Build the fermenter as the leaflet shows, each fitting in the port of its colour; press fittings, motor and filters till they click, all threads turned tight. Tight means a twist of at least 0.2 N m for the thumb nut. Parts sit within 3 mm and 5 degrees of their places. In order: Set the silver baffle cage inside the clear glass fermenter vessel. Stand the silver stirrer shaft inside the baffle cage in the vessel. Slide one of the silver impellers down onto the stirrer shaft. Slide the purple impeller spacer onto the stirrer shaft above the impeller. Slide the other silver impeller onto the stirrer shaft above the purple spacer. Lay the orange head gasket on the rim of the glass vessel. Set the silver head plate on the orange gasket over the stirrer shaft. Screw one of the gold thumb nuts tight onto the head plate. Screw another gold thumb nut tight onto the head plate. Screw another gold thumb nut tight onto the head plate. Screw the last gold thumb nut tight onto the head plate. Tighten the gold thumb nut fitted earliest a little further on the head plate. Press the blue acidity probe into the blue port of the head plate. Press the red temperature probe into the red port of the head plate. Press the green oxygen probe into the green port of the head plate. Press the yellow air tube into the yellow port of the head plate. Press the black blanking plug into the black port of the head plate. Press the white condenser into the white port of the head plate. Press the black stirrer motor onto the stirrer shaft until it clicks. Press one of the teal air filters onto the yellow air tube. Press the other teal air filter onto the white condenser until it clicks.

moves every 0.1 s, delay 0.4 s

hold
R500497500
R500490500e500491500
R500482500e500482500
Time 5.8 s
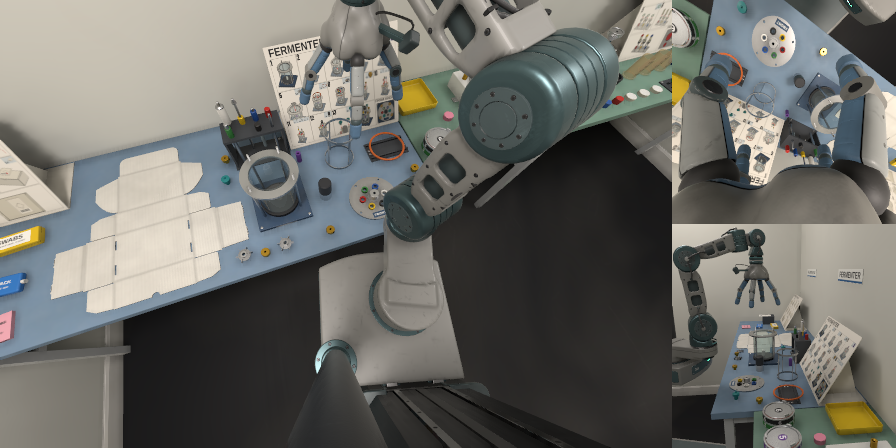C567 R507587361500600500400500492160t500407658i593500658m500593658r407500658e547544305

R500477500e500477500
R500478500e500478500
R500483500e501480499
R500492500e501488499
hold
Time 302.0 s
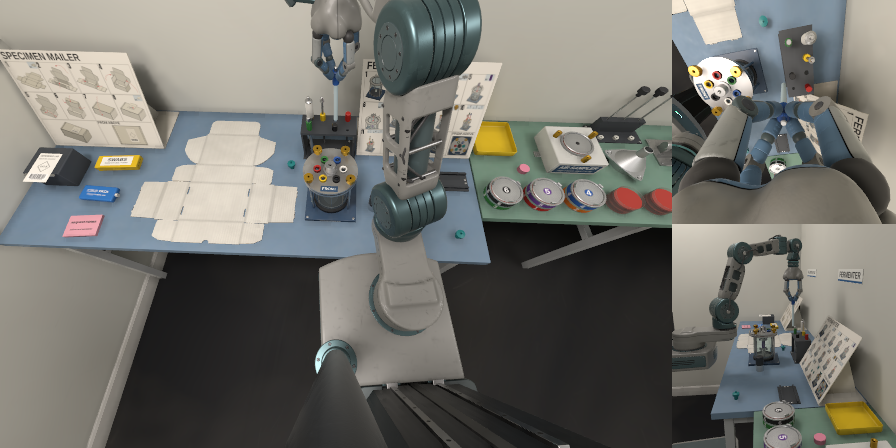C567 R499600397499600501584500554013t500484658i516500658m500516658r483500657e526546331

R501502469498511500500
R500514484499508500500
R500515495499504499500
R500508499
hold
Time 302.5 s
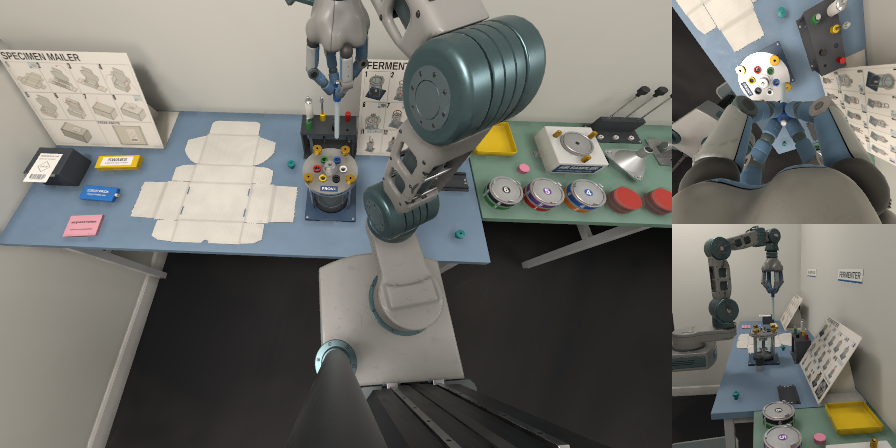C567 R500590370499600501595500530013t500484658i516500658m500516658r483500657e533543308

hold
R500501500
R500509500
R499518501e505500500
R500522501
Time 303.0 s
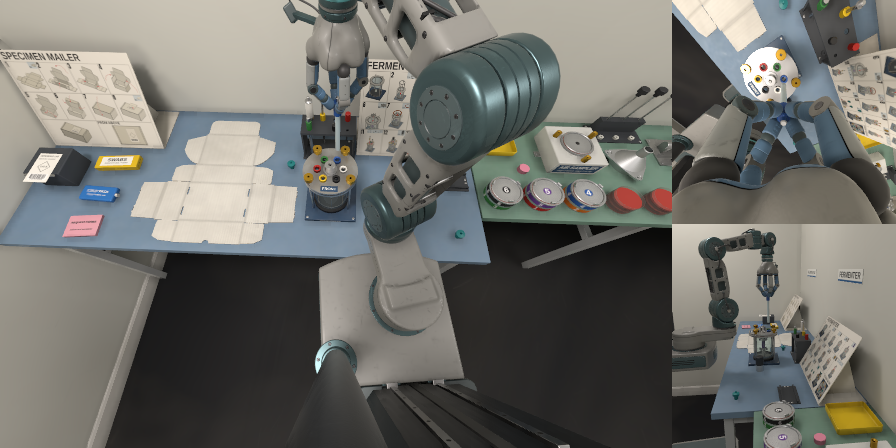C567 R500595366500600500597500523013t500484658i516500658m500516658r483500657e534544304

R500522501
R500518500
R499513499
R500507500
R500502500
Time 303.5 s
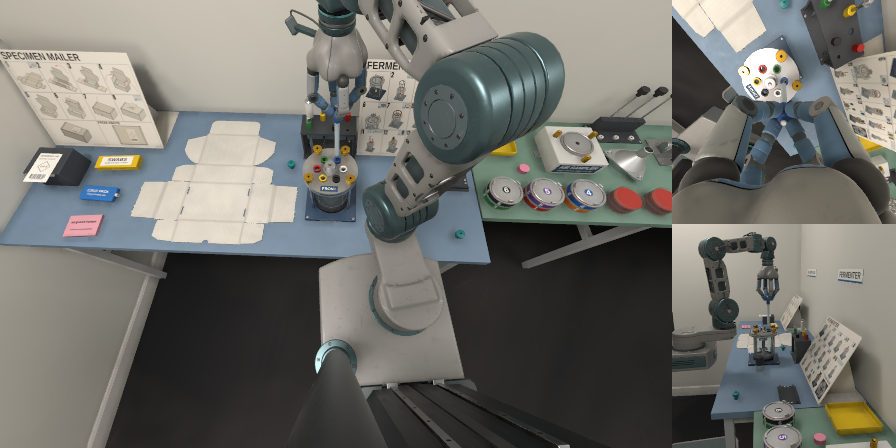C567 R500601366500600500597500523013t500484658i516500658m500516658r484500657e535544304

hold
hold
R501514500t500512494i482500490m501482490r515500492
R501528500t500520488i471500481m501470481r527500483
R501537500t500526483i461500471m501461471r536500474
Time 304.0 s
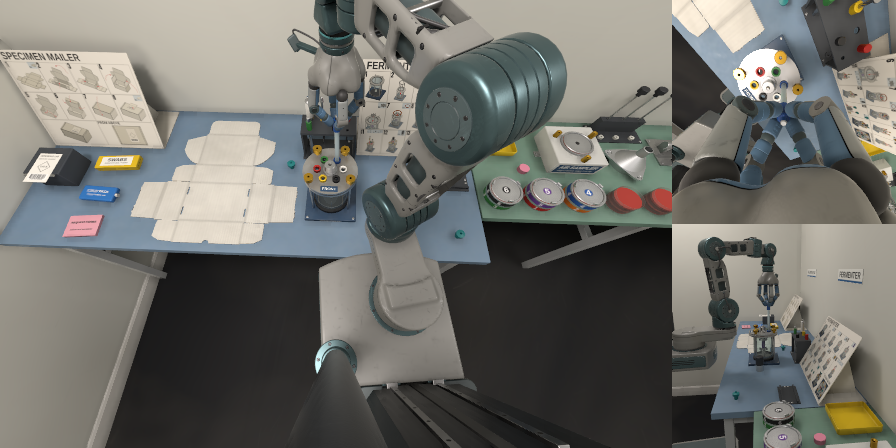C567 R499607366500600500597500523013t500484658i516500658m500516658r483500657e535544304

R500538500t500526483m501461471
R500538499500500501500m501461470
R500536499m501461470
R501531500m501461470
R500524500
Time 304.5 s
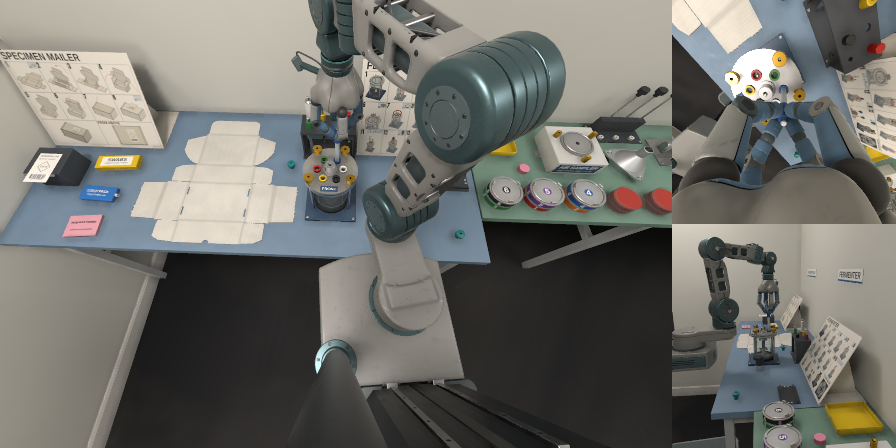C567 R500619366500600500597500523011t500485657i515500658m500515658r484500657e535544304

R500516499
R500510499
R500510499
R500513500
hold
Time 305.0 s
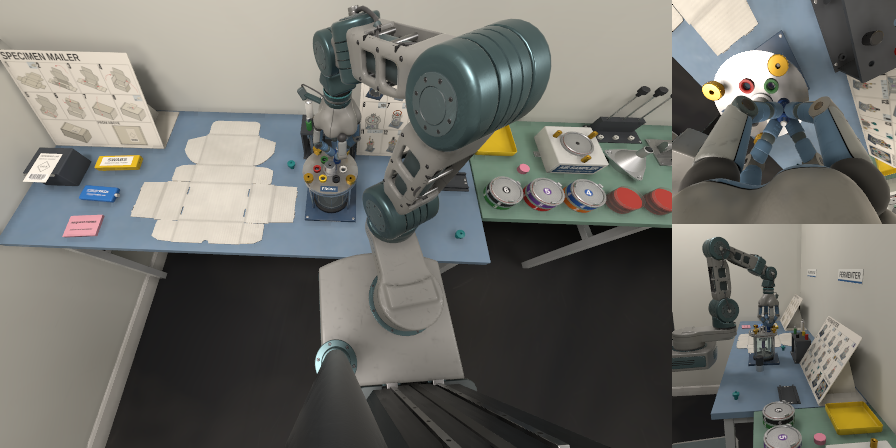C567 R500635366500600500597500523011t500485657i514500658m500515658r484500657e533543308

hold
R500507500
R500502499
R500501499
hold
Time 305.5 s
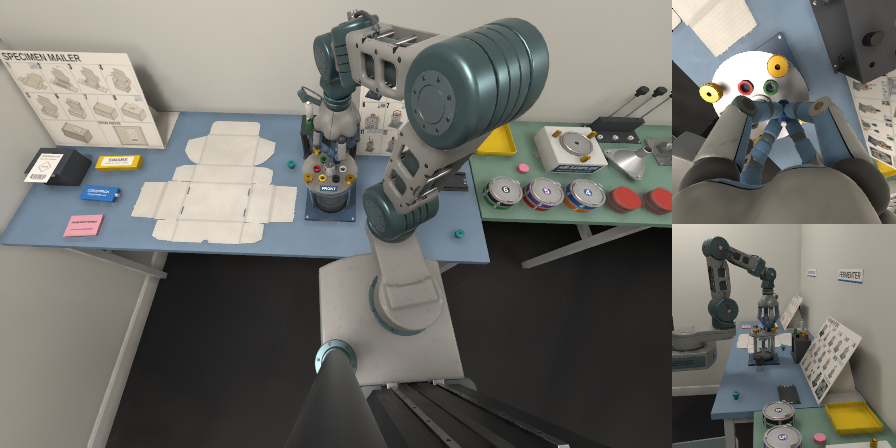C567 R499636367499600501597501523011t500485657i514500657m500515658r485500657e532543309

hold
R500500500500500500500
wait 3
Rt500522486i466500476m500466476r531500478
Rt500510495i485500492m500484492r514500493
R500501500t500499500i501500500m500501500r499500500
Rt500497500i503500500m500503500r497500500
Rt500496500i504500500m500504500r496500500
Rm500502499
Rt500499500r499500500
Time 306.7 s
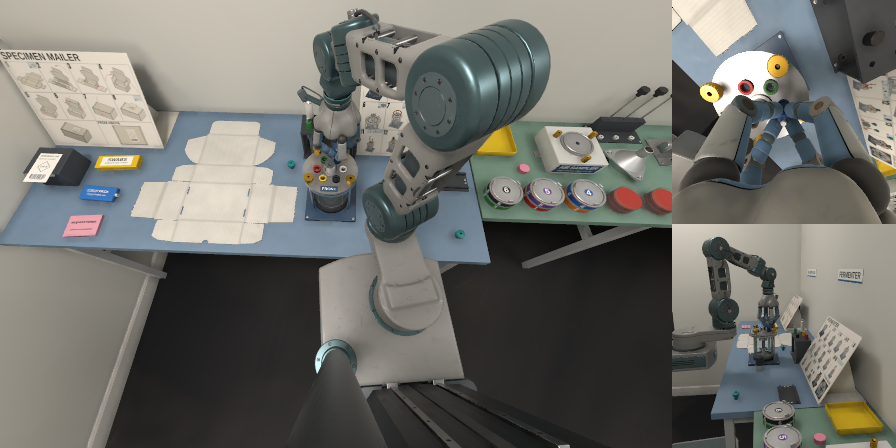C567 R500636366500600500597500523012t500484657i515500658m500515658r484500657e533543308

Ri502500500m500502500
Rm500502500
Rt500499500
R500499500
R500488500
R501474501r499500501
R503470514
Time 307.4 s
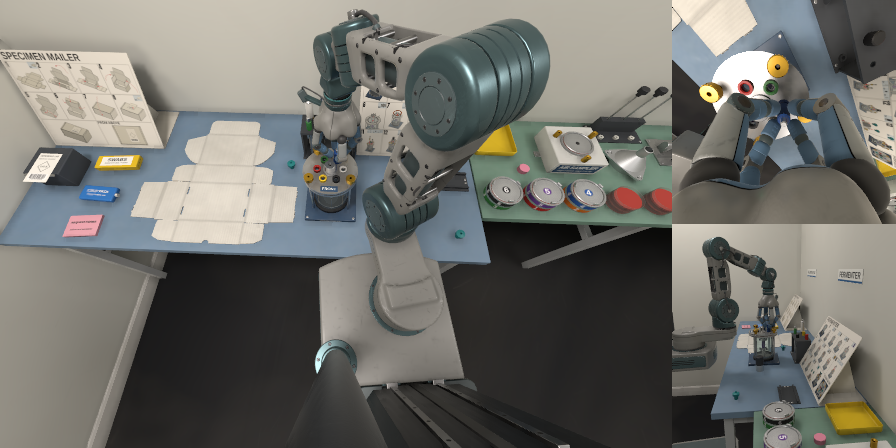C567 R500636366500600500597500523021t500480657i520500658m500520658r480500657e533543308

R506474533
R509486549
R511496556
R511503558
R511505559
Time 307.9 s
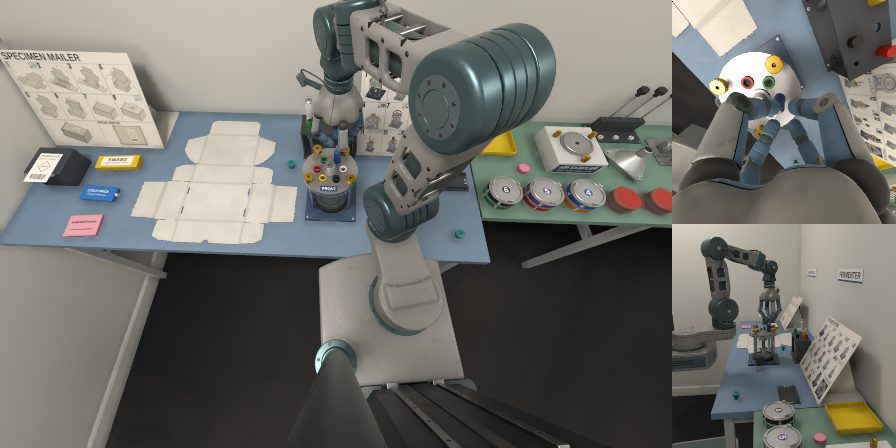C567 R500626371499600501597500523022t500479657i521500658m500521658r479500658e533543307

R511506557
R510508555
R508515545
R506523533
R504525519
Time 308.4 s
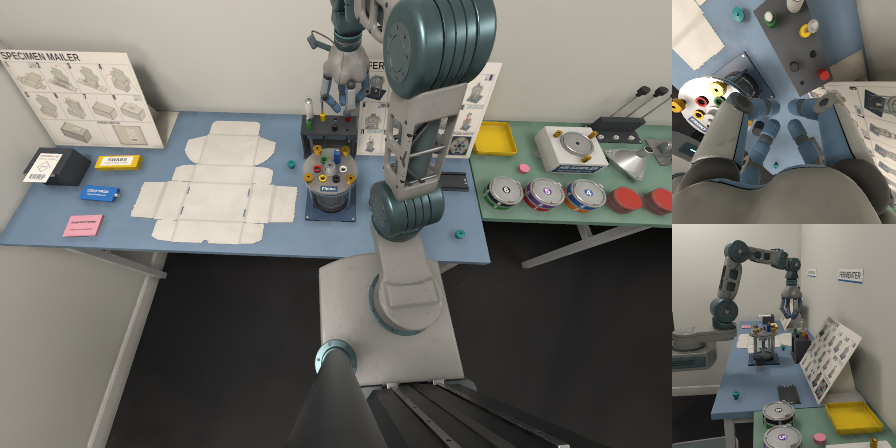C567 R505624399500600499597500523022t500479657i521500658m500521658r479500658e528546329

R502524508
R501516502
R500507500
hold
hold
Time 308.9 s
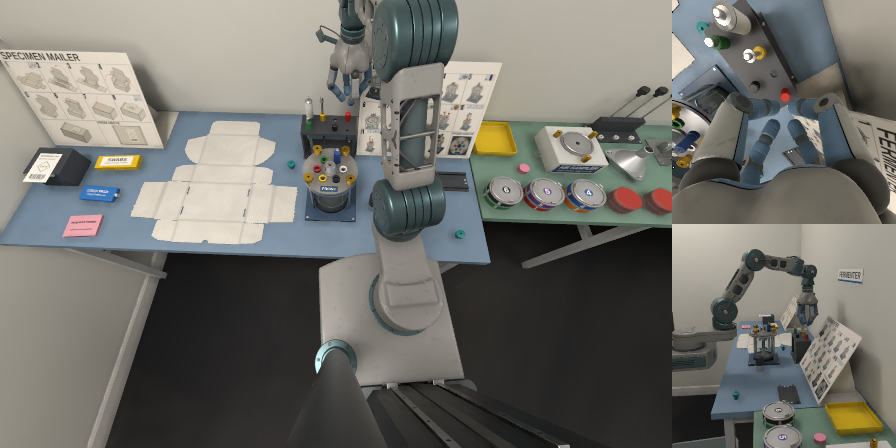C567 R508634417500600500597500523022t500479657i521500658m500521658r479500658e526555348

R500514500t500499501i501500500m500501500
R500527500
R500531500t500499500
R500525499
R500514499
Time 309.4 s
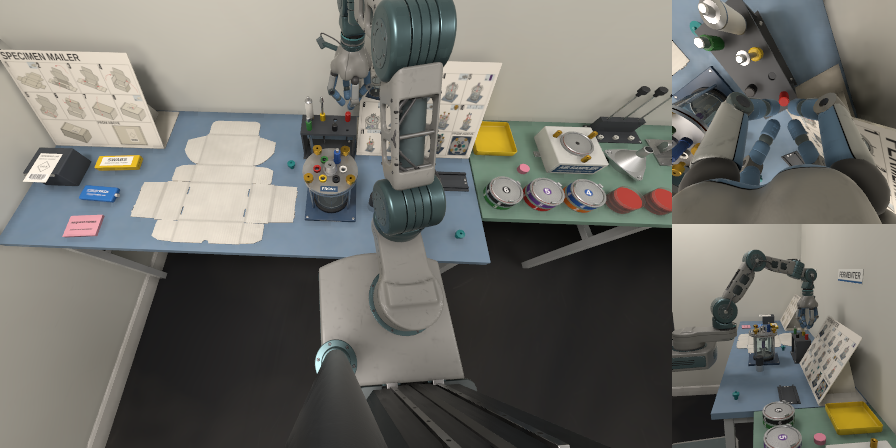C567 R508637417500600501597500523022t500479657i521500658m500521658r479500658e526555349

hold
R500500500
hold
Rt500505500i494500500m500494500r506500500
hold
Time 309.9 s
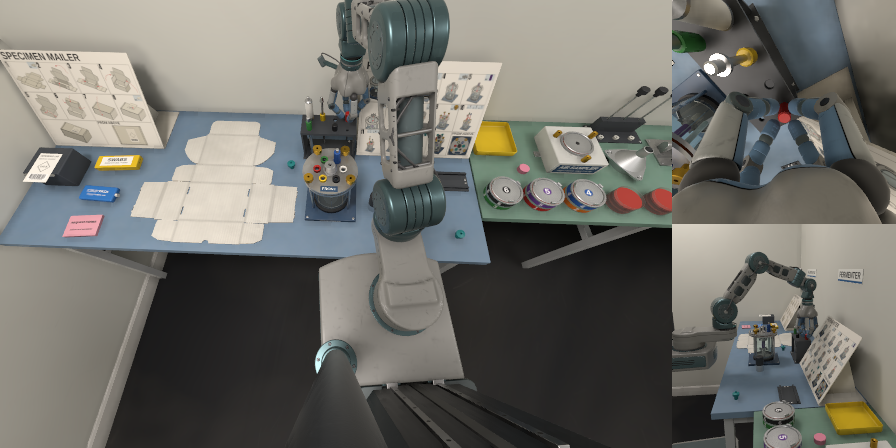C567 R508649417500600500597500523024t500478657i522500658m500522658r479500658e525557352

Rt500505500i494500499r506500499
Rt500505500i498500499m500494499r504500499
Rt500502499i495500498m500496498r505500498
Rt500504497i490500495m500492495r510500495
Rt500507495i485500493m500487493r514500493
Ri486500493
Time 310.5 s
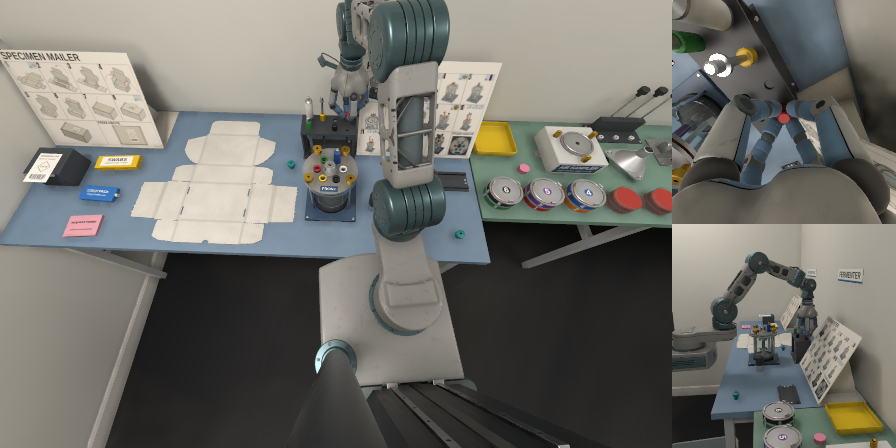C567 R508649417500600500597500523015t500483658i517500658m500517658r483500658e525557352

R500497500
R500483500
R500467500
R500451500
R499443499
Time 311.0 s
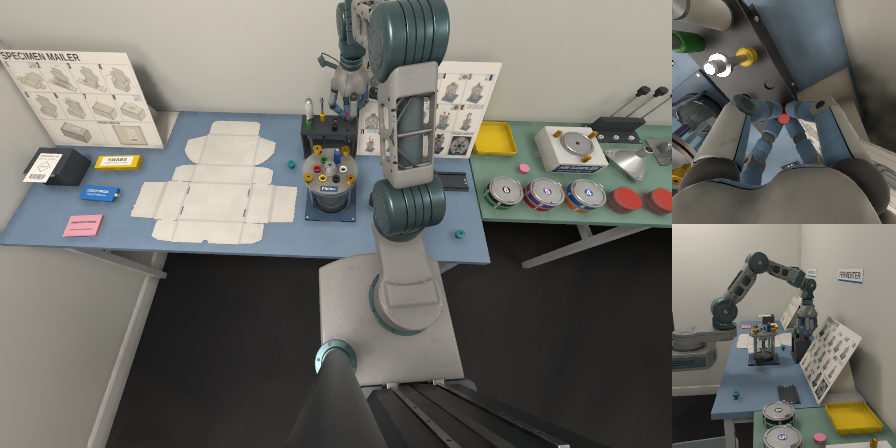C567 R508649417500600500597500523013t500484656i516500658m500516657r485500658e525557352

R496441491
R492446479499499500500
R486457464499496500500e502485469
R481468452499492500500e502483461
R479473446499489499500e503484456
